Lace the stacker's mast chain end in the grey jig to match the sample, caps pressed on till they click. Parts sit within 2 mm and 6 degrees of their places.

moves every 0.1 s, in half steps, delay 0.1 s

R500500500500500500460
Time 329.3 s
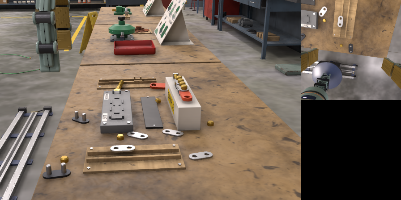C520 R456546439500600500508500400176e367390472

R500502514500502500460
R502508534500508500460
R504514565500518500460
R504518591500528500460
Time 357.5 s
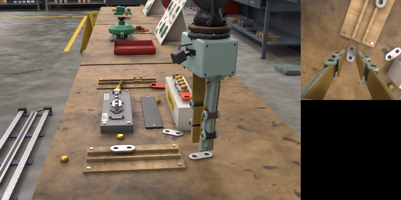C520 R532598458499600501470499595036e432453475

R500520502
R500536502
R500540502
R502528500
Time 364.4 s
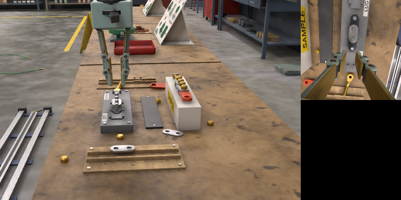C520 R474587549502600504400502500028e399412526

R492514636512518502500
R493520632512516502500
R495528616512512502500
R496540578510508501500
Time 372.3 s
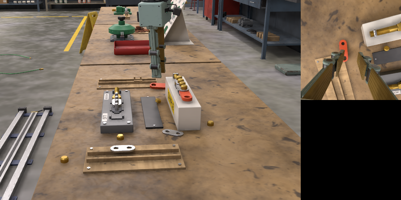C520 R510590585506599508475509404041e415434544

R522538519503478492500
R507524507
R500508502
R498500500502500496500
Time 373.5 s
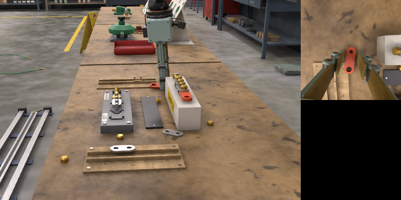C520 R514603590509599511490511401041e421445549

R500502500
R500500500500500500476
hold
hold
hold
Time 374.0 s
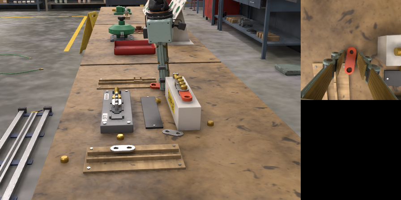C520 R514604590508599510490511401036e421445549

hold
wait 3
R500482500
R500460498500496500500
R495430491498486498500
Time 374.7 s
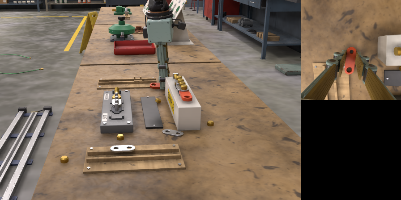C520 R514603590509599510490511401029e421445549

R489414478497472496500
R474420448497458496500
R458440418495448495500
R450468401495442495500
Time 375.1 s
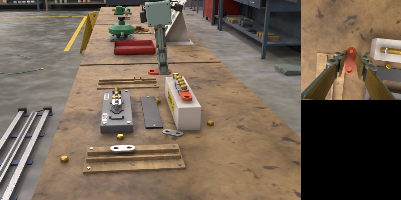C520 R512587585511599510510509401029e414433544

R447482396493438495500
R449494399491436495500
R450498403491436495500
R452498405491436495500
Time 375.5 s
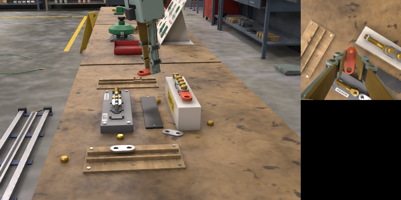C520 R501582564513598512552504415029e406420531

R452500405489436494500
R452500405489438494500
R452498405489440493500
R452500403491442495500
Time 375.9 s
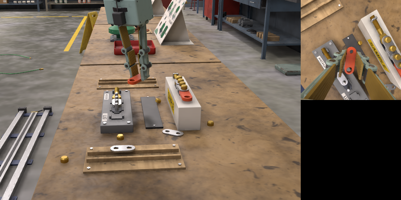C520 R491582544514598512585494448029e401412520

R450502403491444495500
R450510401491448495500
R450520403491452495500
R465532427492466497500
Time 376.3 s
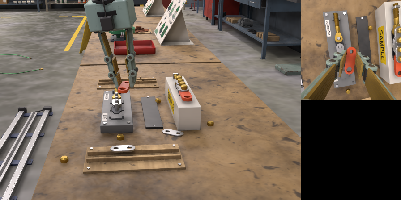C520 R481583524515598513598486487029e396406508

R481542463494478499500
R493536491494490501500
R498518500
hold
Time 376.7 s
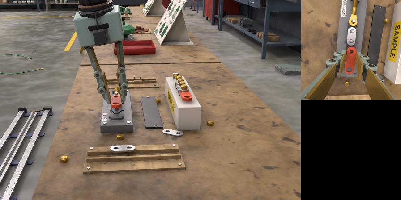C520 R476590514515598512599484506029e398408502

hold
hold
R502500500
R502502498502500502500
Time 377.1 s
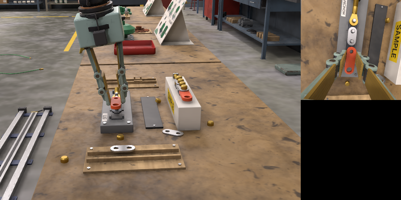C520 R476590514515598511599484506029e398408503

R502506498
R502510498
R500510500
R500510500
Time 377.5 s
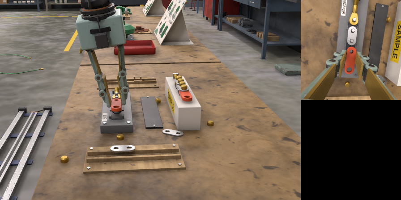C520 R476592514514598512599486506029e400410502

R500510500
R500512498
R500510500
R500510500
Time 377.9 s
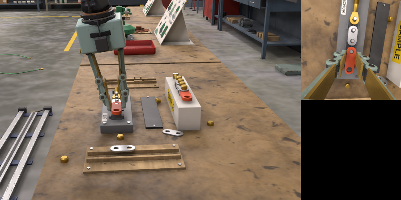C520 R476595514514598512599485506029e401411502

R500512500
R500508500500498500500
R500504500500496500500
R500500500500500500500
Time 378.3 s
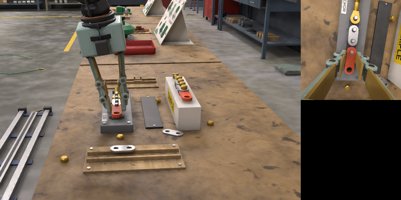C520 R476597514514598512599485507029e403412502

R500500500500506500500
R498502500500504500500
R500504500
R500504500500498500500
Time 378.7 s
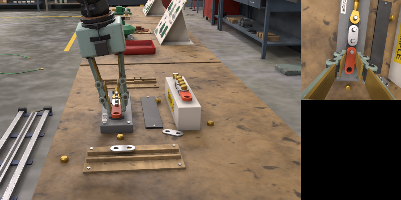C520 R476597514514598512599485505029e403413502

hold
hold
R500502500500500500510
R500500500500500500507
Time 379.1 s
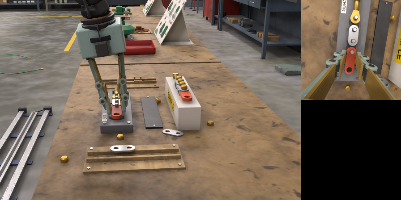C520 R476597514514598512599485506029e403413502

hold
hold
hold
R500486500
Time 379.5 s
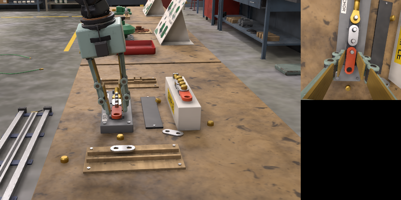C520 R476597514514598512599485506037e403413502

R501466496500504500500
R504452472501522504500
R509450443503542510500
R514464423502558512500
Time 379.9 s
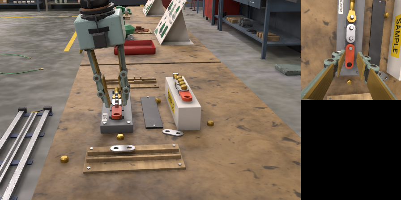C520 R476590510514598511599487495036e400409501

R515480417502566514500
R515496419500568514500
R515500419498568512500
R512500423497568510500
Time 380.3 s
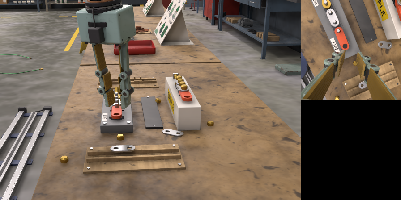C520 R479586493509599508587497450036e399409493

R512502425497568510500
R514504425497568510500
R514504423495568509500
R513510415495568509500
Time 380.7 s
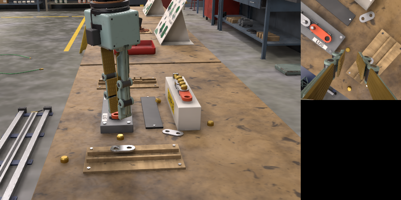C520 R482586477504600505552502415036e401412485

R516516411493566507500
R511528429493552505500
R507540459494534503500
R504532482496518499500
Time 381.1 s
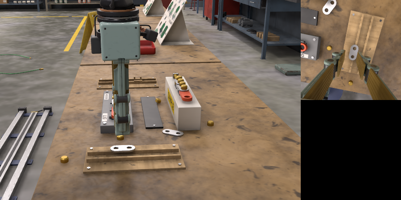C520 R484590461500600502512502401036e406418477

hold
hold
hold
R500520502
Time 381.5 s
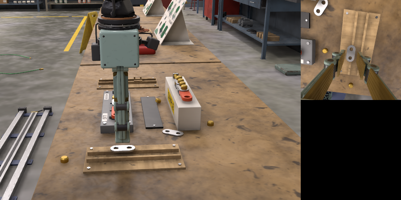C520 R485593460500600501507500400036e408420476

R498536500
R500540500
R500528500
R500516500
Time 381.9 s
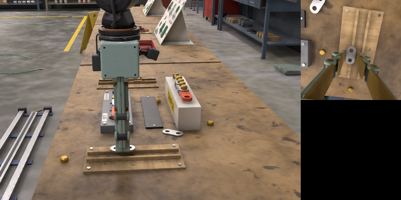C520 R485600460500600500507500400036e411423475

R500508500
hold
R502498500500500500481
R502500500
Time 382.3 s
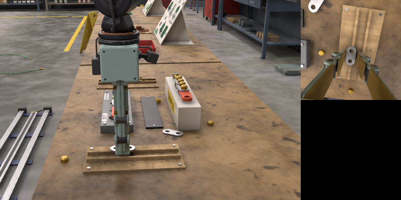C520 R485601460500600500507500400036e412424475

hold
hold
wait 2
R500482500
R499464504500504500500
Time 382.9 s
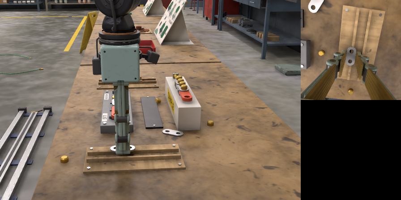C520 R485601460500600500507500400028e412425475

R494442528500516500500
R493438556500530502500
R489448585498544502500
R486466605500556502500
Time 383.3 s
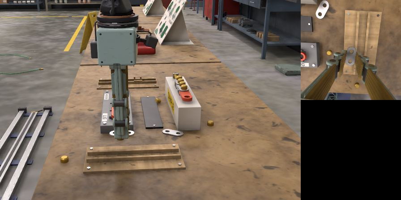C520 R484591466501600500496500400028e406418480

R483484613502562502500
R486488611502564502500
R486492607504564501500
R486494605504564501500
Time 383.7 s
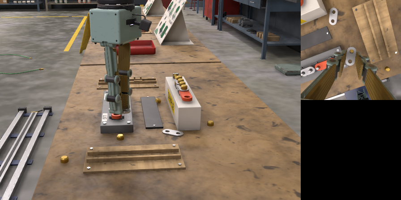C520 R481586488501600498454499411028e403412494

R487494601504564501500
R487494603504566501500
R486494609504566501500
R485496615502562500500
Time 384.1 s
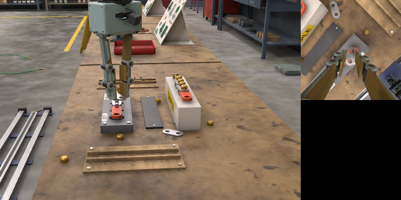C520 R478584510501600499418500443028e401411507

R485506615502556500500
R486516605504548501500
R491532569504534501500
R496542530504520501500
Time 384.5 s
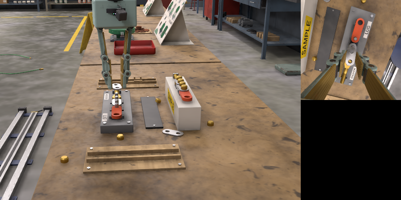C520 R475585534500600498402500482028e399411521

R499532506
hold
hold
hold
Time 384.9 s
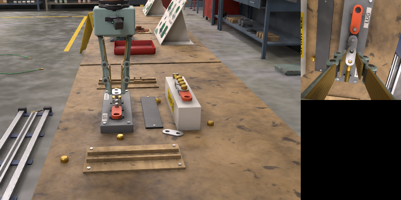C520 R475591538500600499400500490028e402414523

R500502500
R500502500502500500500
R500504498504500499500
R500508498
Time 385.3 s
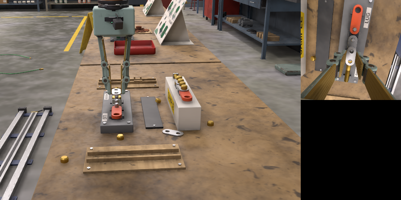C520 R475591538500600500400500490028e402414523

R500510498
R500512500
R500512500
R500512500
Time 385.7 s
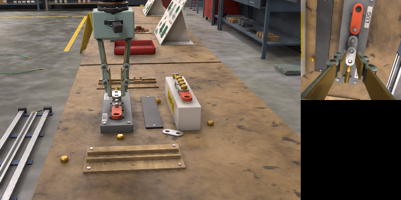C520 R475593537501600502400501490028e403415522

R500512500
R500508500
R500504500
hold
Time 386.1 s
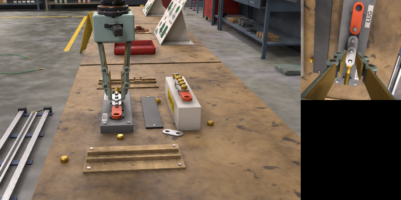C520 R475596537501600501400501490028e405416523

hold
R500502500500500500510
R500502500500500500507
hold
hold
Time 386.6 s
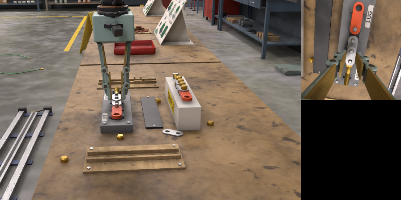C520 R475596537501600501400501490034e405416523

hold
hold
R500494500
R500478500
R507462491500500500464
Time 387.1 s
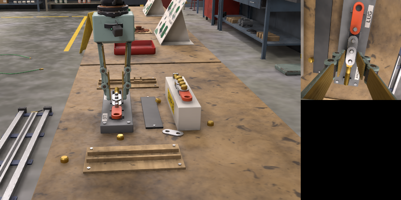C520 R475595537501600501400501490036e405416523

R526450471496502499500
R547452448494504501500
R564464428492506503500
R574482413490506501500
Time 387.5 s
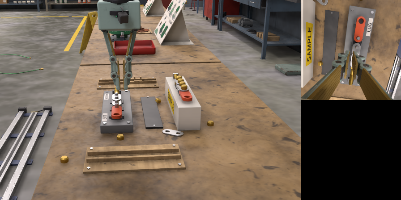C520 R481585530501600499400501492001e402413519

R578494409488506500500
R578496409486508500500
R580498410484508498500
R579502407484508498500
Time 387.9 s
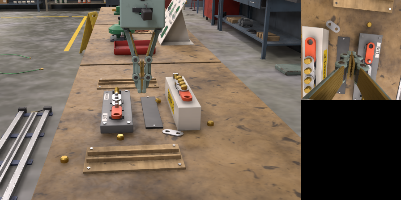C520 R497583511499600492400498497000e409419511

R578508409484506496500
R574526415486506496500
R559552431486506496500
R542570453488504496500
